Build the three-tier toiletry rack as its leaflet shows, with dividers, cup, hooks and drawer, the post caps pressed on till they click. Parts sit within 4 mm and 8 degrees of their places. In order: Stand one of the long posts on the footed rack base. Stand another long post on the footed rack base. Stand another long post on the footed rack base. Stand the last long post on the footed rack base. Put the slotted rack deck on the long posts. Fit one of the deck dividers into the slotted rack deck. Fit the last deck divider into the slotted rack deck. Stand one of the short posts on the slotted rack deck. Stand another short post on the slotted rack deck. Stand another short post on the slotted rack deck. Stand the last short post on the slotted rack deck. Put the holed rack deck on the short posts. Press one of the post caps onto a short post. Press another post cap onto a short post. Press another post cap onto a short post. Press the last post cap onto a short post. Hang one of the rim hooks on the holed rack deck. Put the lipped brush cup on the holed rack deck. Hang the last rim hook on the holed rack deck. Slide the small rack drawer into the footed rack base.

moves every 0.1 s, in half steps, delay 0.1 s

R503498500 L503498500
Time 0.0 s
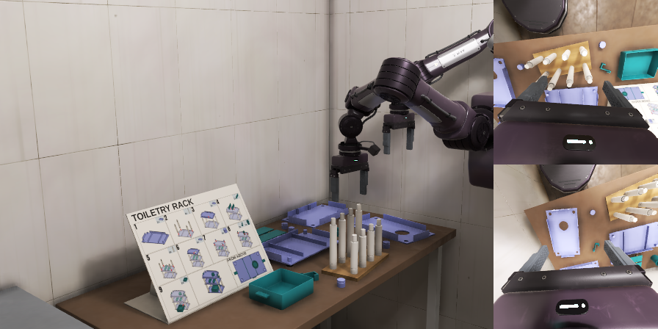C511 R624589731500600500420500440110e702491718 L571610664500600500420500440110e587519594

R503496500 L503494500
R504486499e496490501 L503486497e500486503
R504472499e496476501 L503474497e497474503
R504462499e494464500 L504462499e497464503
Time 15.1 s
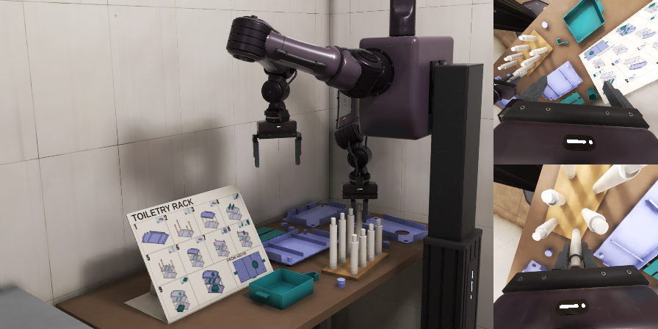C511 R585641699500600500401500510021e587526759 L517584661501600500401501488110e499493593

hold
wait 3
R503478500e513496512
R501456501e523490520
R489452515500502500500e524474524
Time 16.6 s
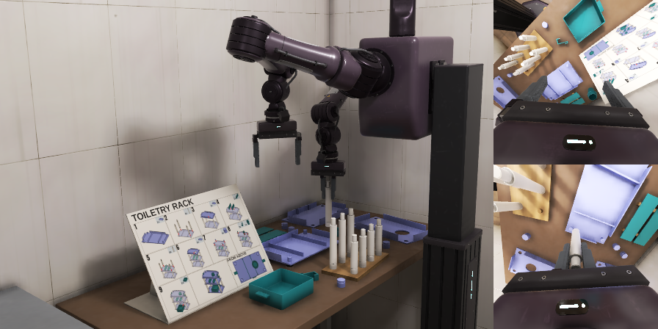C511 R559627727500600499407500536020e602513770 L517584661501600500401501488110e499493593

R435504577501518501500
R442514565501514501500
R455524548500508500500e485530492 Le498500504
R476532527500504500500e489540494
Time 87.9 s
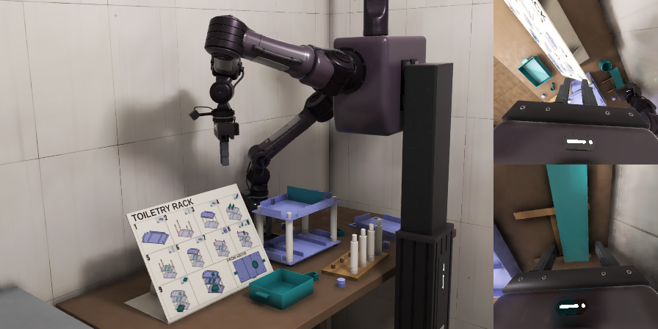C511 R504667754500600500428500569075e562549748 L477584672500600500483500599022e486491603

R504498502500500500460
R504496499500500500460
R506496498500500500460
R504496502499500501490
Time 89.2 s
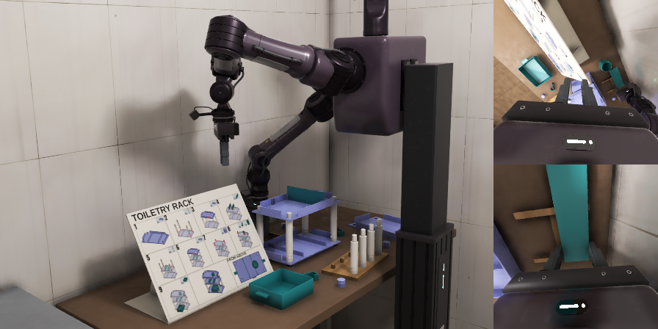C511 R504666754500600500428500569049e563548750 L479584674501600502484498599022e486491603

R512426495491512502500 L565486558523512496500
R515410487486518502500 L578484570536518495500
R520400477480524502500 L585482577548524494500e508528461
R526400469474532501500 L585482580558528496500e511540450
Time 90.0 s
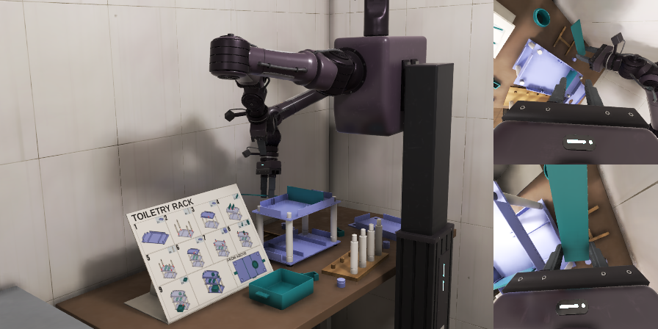C511 R512628743493595470462525589049e581531778 L510578704514580559511440579036e487503592

R543412452455546486500 L547506559521508503500
R544412450457542485500 L526514538510504502500
R546414446461536484500 L510510518506500500500
R547416445467530484500
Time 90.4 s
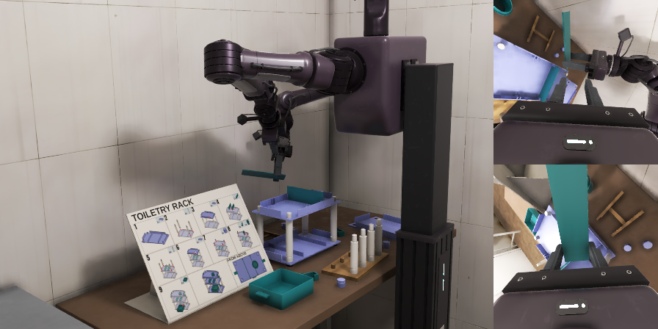C511 R522606731487581443499558582049e602532788 L519580716516571569516429569036e483506601

R546420446472522487500
R543428452478516490500 L502500496
R533446465485510492500
R523466477490506495500
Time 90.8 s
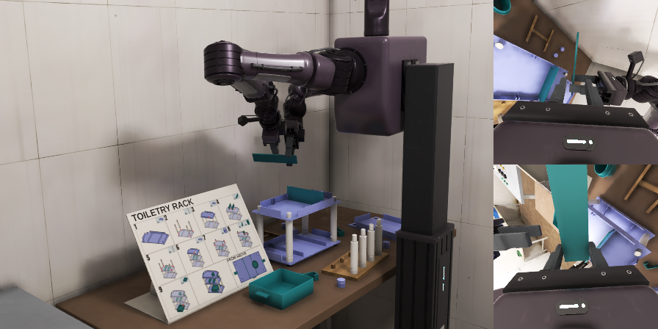C511 R531591721484572433514569571049e613532790 L519580716516570569515429569036e483507600

R511482488495502497500
hold
hold
R503500497
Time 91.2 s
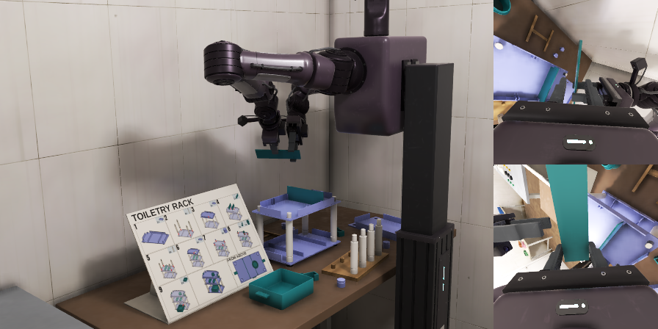C511 R532589720485571431516571569049e614532790 L518580716516570569515429569036e483507601

hold
hold
hold
R501500499 L500498497
hold
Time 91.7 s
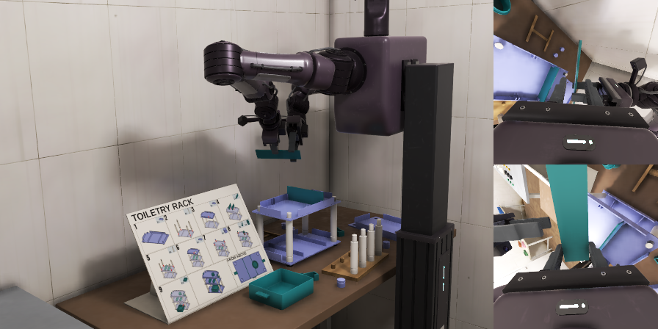C511 R532589720485571431516571569049e614532790 L519580716516570569515429569036e483507600

hold
hold
L508516515
L512532529
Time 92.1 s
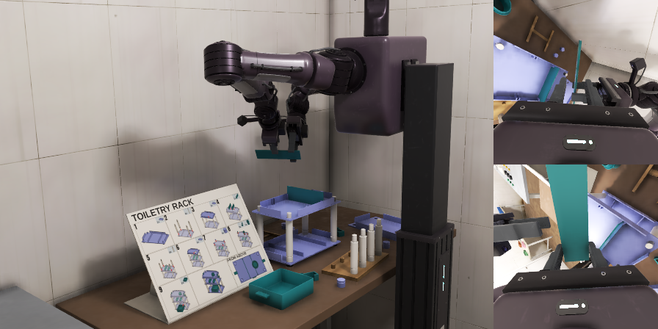C511 R532589720485571431516571569049e614532790 L518580716516570569515429569036e482507602

L512534532
L508528527e487502552
L506514516e492498534
Le498504513
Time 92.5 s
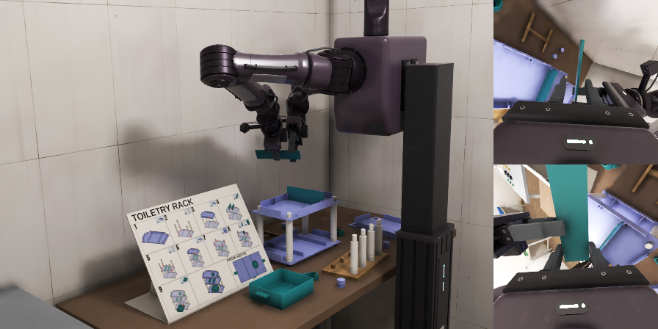C511 R532589720485571431516571569049e614531790 L520587723516571569515429569036e479508612

hold
L502498496501500501464
hold
hold
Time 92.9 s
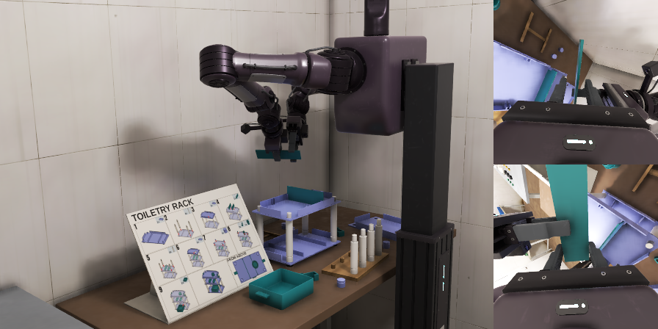C511 R532589720485571431516571569049e614532790 L521587723515570569516429569036e479509612

hold
hold
hold
hold
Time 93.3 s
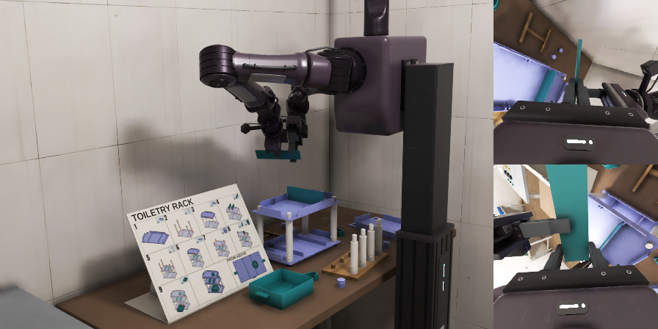C511 R532589720485571431516571569049e614532790 L521587723515570570516429568003e479509612

hold
R503498500500502500523
hold
L500500497499500501500
R501498501499500501500
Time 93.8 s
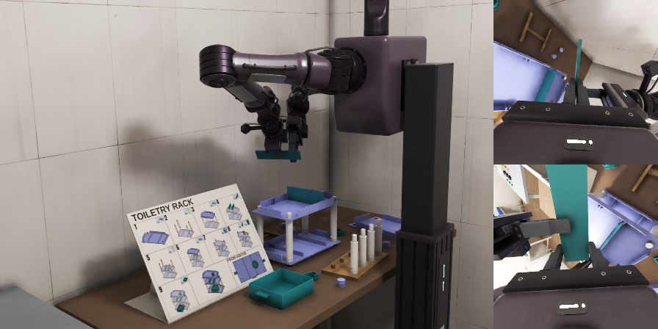C511 R532589720485571431517570569050e614532790 L521587723516570569516429569003e479508612

hold
hold
R504492504 L506508489496502504500
R507478517503500500500 L516528473485508510500
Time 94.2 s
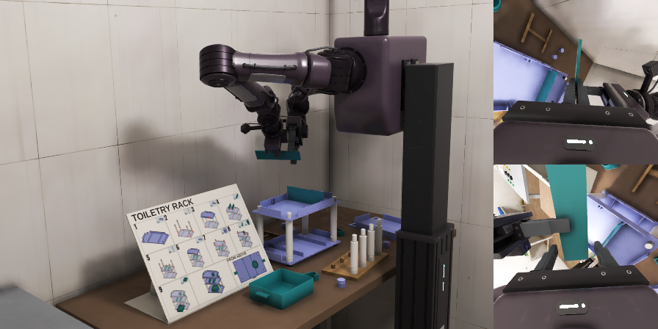C511 R532589720485571431516571569072e614532790 L520587723515571569516429569003e479508612

R521472535510498499500 L524542460472518520500
R540476550521496500500e524460508 L525548453457528527500e496458597
R554484561536492498500 L523548453450532531500e503448623
R564492566550488496500e511446506 L518546454446534529500
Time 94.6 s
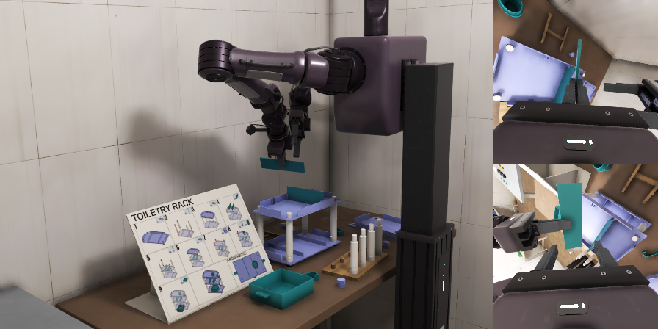C511 R536584727486576437515565575072e619526791 L524596715513585551534448578003e478504623

R567496566558484496500e507430505 L515548454445536525500
R566498562561484494500e494422500 L517556453446536521500
R566498559557484492500e493426495 L515558460459528515500
R565496558547486490500e504434496 L507550478480516507500
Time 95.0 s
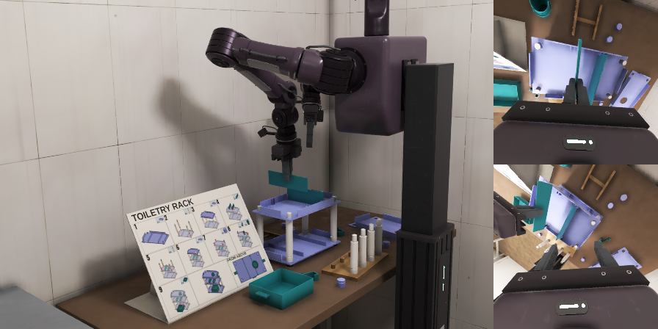C511 R551583742493596472508528596072e622512792 L528608705503599510563490577003e484497653

R557496549536490492500e510452494 L502532490493506501500
R542496532522494494500e514468495 L500512494
R526498517510498496500e509480495 L502502496500500500500
hold
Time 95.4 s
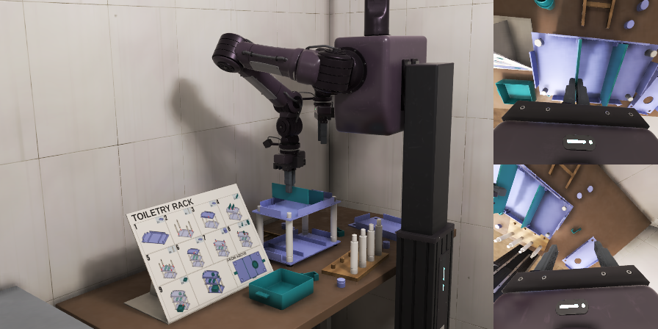C511 R563583754499600499501501600072e626500790 L529615702500600500568500573003e486501661

L501498499
hold
hold
hold
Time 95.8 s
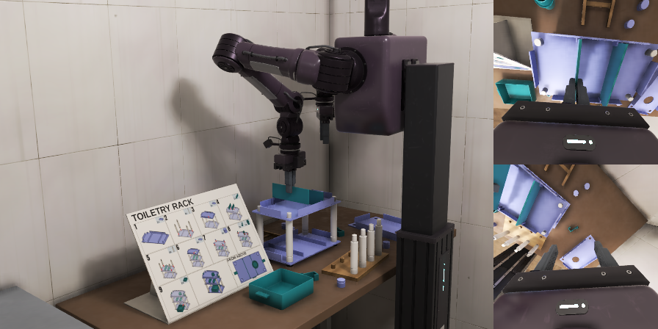C511 R564583755500600500501500600072e626500790 L529615703500600500568500573003e486501661

hold
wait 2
R499498496
L499500496
hold
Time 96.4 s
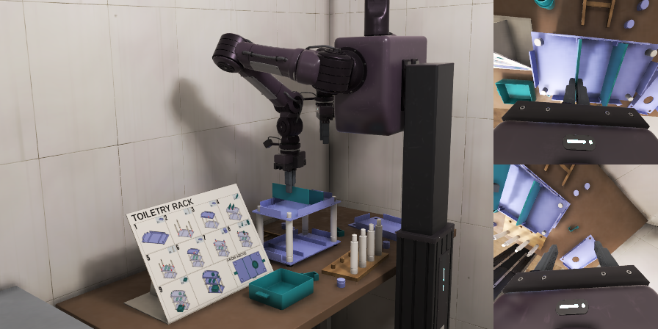C511 R564583754500600500501500600072e625500790 L529615703500600500568500573003e486501661

hold
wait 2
L499498499
L499502499501498501500
L500506497
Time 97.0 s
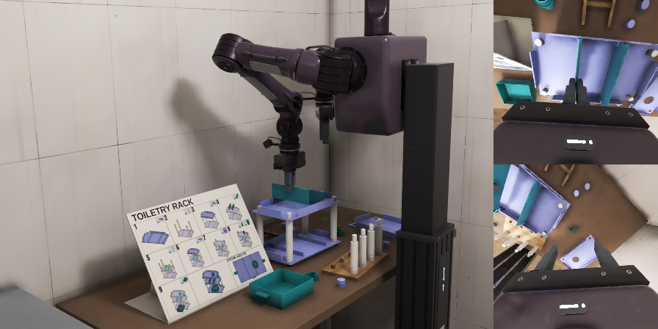C511 R563583754500600500501500600072e625500790 L528615703500600500568500573003e486501661

L500508497500500500500
L500510497
L502512496
L500498497500500500500
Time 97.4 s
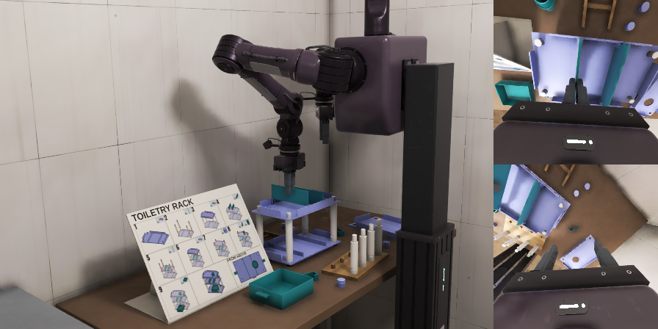C511 R564583754500600500501500600072e625500790 L529617702499600501568500574003e486503662

L497490500500500500500
L500494497
hold
hold
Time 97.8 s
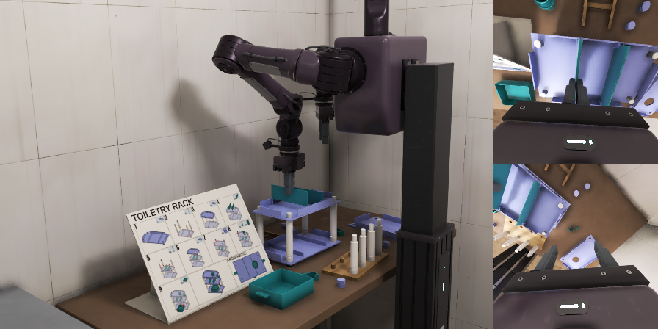C511 R563583754500600500501500600072e625500790 L528617703499600500568500573003e486502662

hold
L502494496
L502490496
L500492497
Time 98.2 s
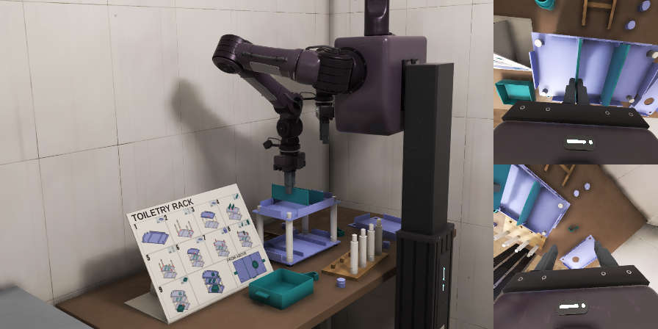C511 R563583754500600500501500600072e625500790 L529616702499600500568500574003e486502661

L500496497
hold
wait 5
L503500497497500500500
L503502497496500501500
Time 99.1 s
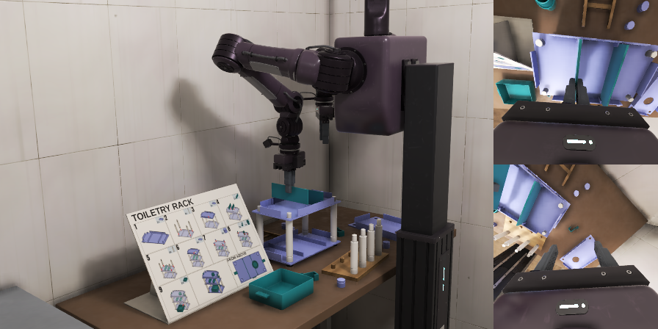C511 R563583754500600500501500600072e625500790 L528615702499600500568500574003e486501662

L500506497
L500510497
L500510497
L502498496
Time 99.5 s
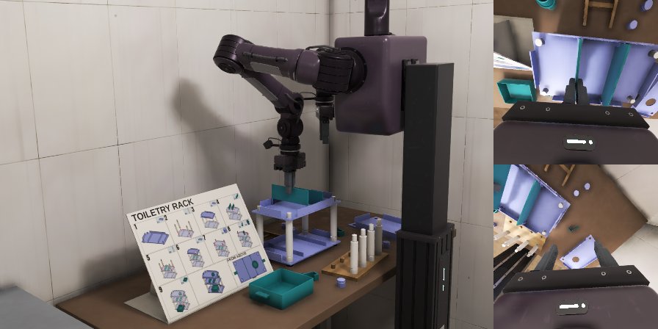C511 R564583754500600500501500600072e625500790 L529616703498600499568502574003e487502663

hold
L499496499
hold
hold
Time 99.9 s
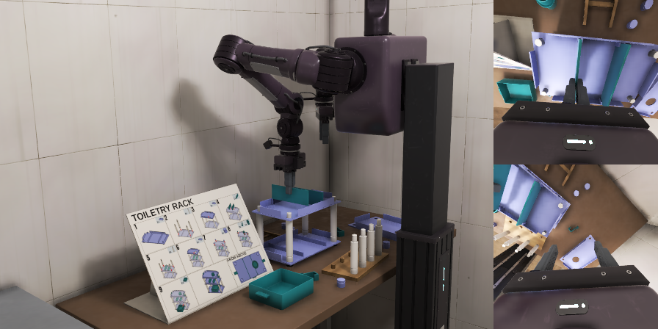C511 R563583754500600500501500600072e625500790 L529616702499600498568502573003e487502663

hold
L500494497
L500490497
hold
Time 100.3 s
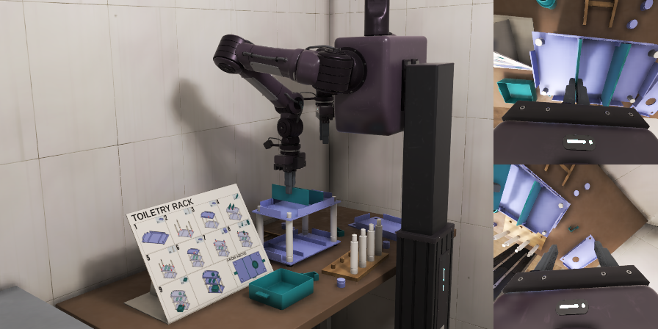C511 R564583754500600500501500600072e625500790 L529615702499600498568502573003e487501662

hold
hold
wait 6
L503502497
L503506497
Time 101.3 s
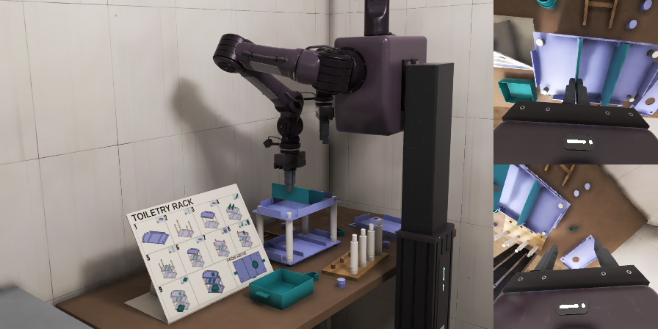C511 R563583754500600500501500600072e625500790 L529615702499600498568502573003e487502662

L500510497
L500510497
L500510497
L500510497
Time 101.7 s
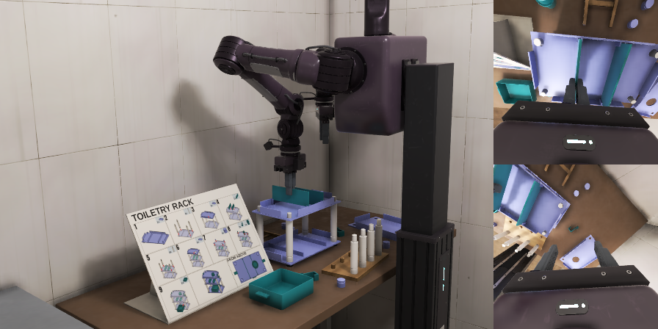C511 R563583754500600500501500600072e625500790 L529618702499600498568502573003e487503663

L500508497
L502508496
L502510496
L500510497
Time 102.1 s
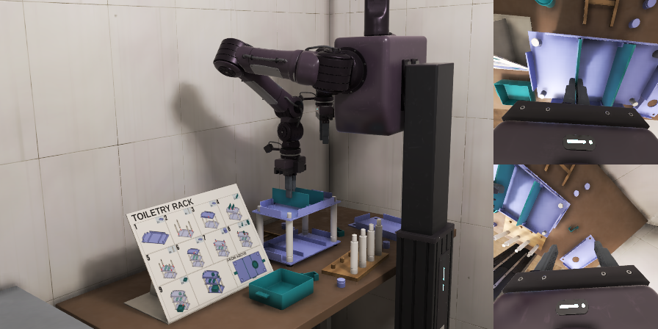C511 R563583754500600500501500600072e625500790 L529620702499600498568502573003e487505664

L500510497
L500510497
L500506497
L500498497500500500500
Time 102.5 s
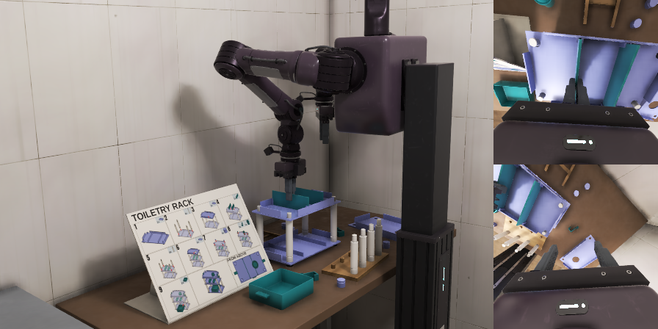C511 R564583754500600500501500600072e625500790 L529622702499600499568502573003e487506664

hold
L500500497
hold
hold
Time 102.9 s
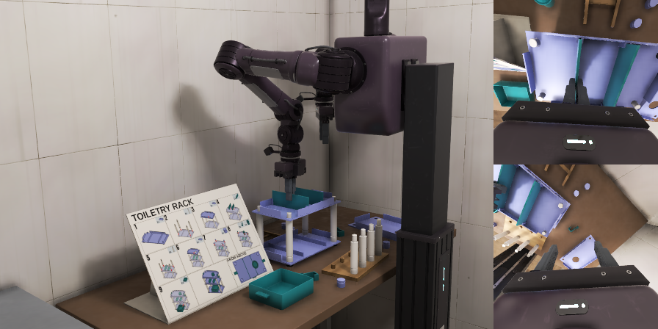C511 R563583754500600500501500600072e625500790 L529622702499600499568502573003e487506664

hold
L500500497500500500519
hold
hold
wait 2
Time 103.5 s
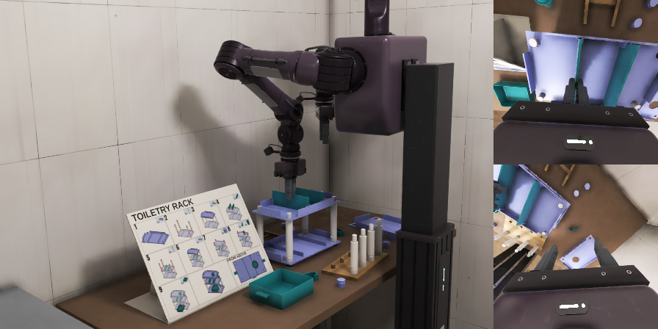C511 R563583754500600500501500600072e625500790 L529622702499600498568502573011e487506664

hold
L502498496
L502486496
L501470499
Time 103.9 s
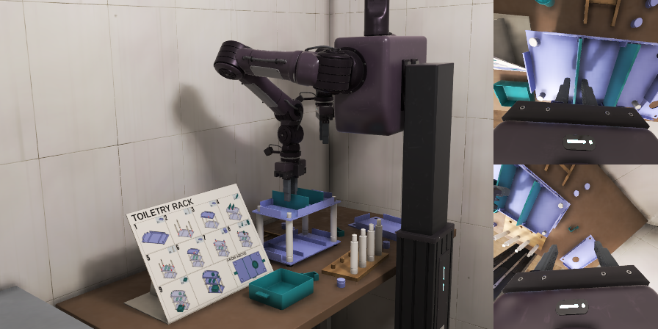C511 R563583754500600500501500600072e625500790 L529621702499600498568502573022e487506664

L503458497
L505448493
L510442491
L518440484
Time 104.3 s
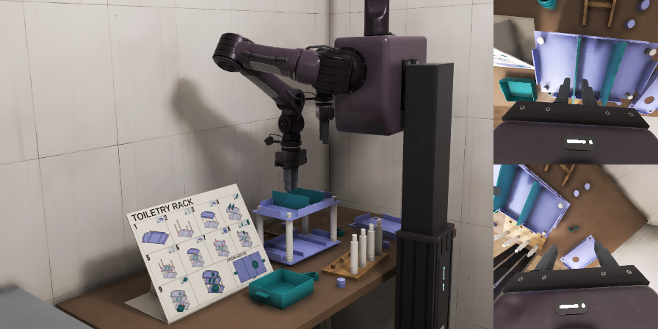C511 R563583754500600500501500600072e625500790 L530610702499600499568502573022e487499661

L518452481
L514468485
L508484491
L504494496
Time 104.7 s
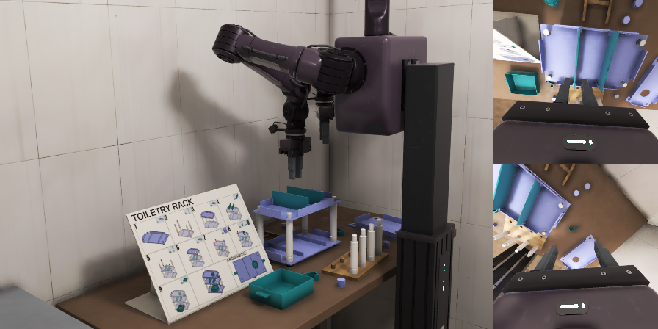C511 R564583754500600500501500600072e625500790 L533602699498600499568502573022e487494658

L501498499
hold
hold
B495502500
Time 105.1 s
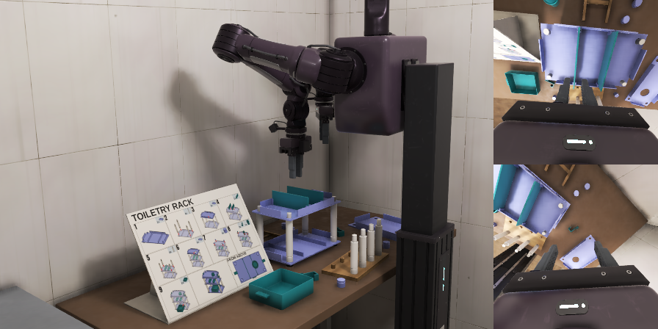C511 R563583754500600500501500600072e625500790 L533602699499600498568502573022e487494659

B484508500
L502498493500500500500 B471514500
B460519500
B452523500
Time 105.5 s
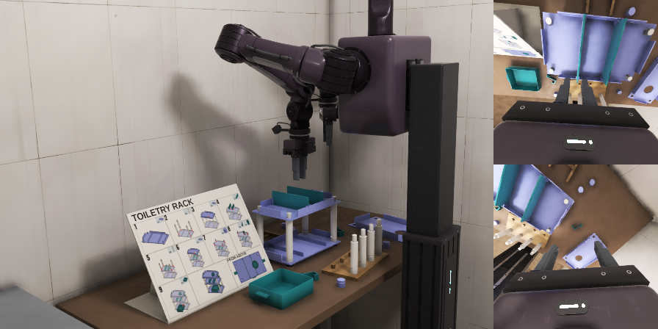C511 R569583744500600499501501600072e631499779 L538602688499600498568502573022e492494647

B449525499
B451524499
B457521500
B466516500
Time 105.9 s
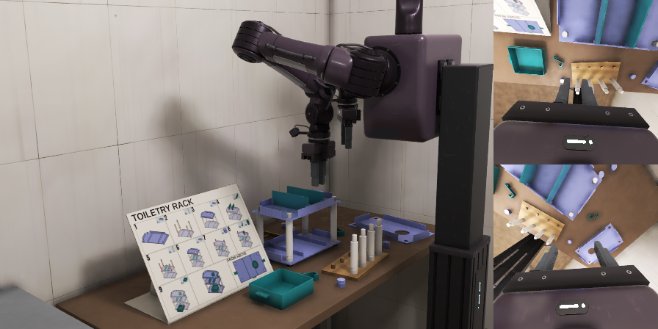C511 R580582720500600500501500600072e642500757 L550602665498600499568502573022e503494626

B478510500
B491504500
hold
hold
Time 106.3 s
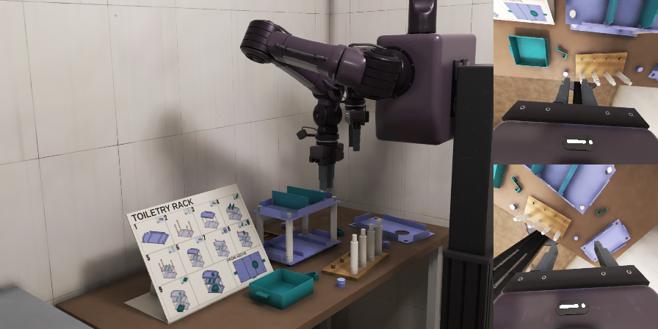C511 R583583715500600500501500600072e644500752 L552602660499600498568502573022e506494620

hold
hold
hold
hold
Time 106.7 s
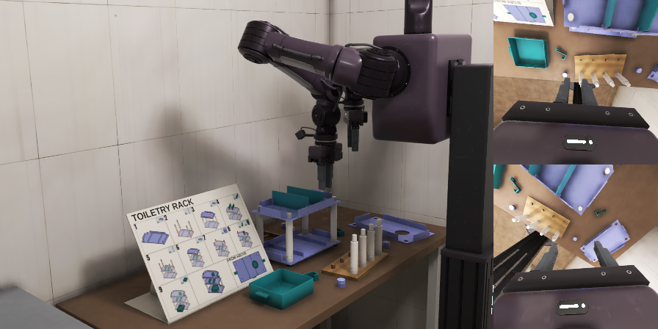C511 R583583716500600500501500600072e645500752 L552602661499600498568502573022e506494620

L500500497
hold
hold
L512516492500498500528
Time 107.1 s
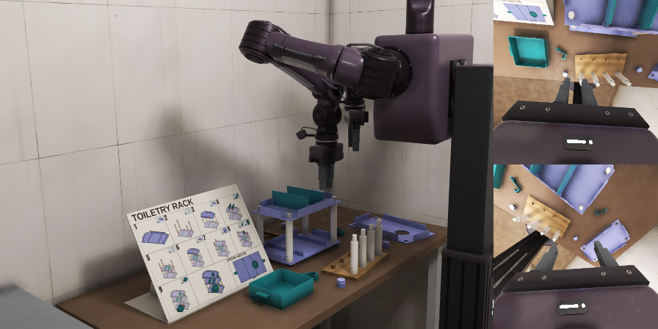C511 R583583716500600500501500600072e644500752 L552602661499600498568502573022e506494620

L525534486
L537554481501496499500
L544568480501492499500
L548574479503490500500
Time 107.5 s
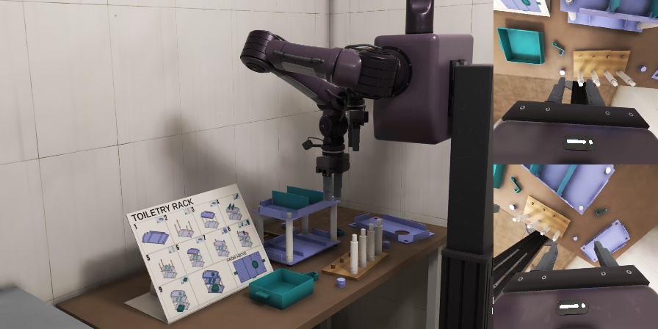C511 R583583716500600500501500600072e645500752 L560614657499600498565502576050e507504627

L549574477503488500500
L547570477501490499500e519562534
L542564481501494499500e518554529
L532548485501496499500
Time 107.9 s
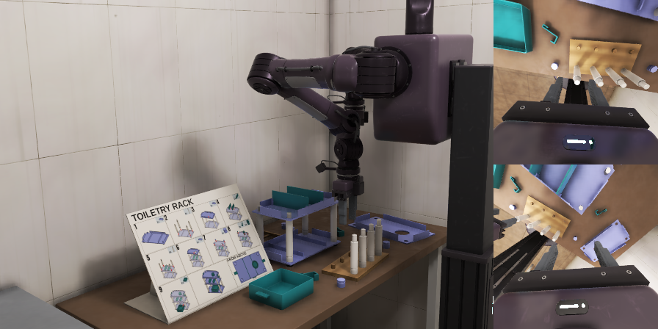C511 R583583716500600500501500600072e645500752 L570630653500600499560501580050e512518635

L522530489
L509514492
L502504496
hold
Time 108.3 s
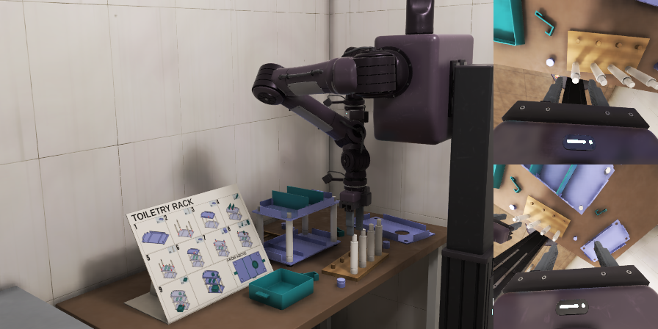C511 R583583716500600500501500600072e644500752 L573634652500600499559500581050e513522637

hold
L500522497501498501500
L500544497
L500556497
L500556500e497558479
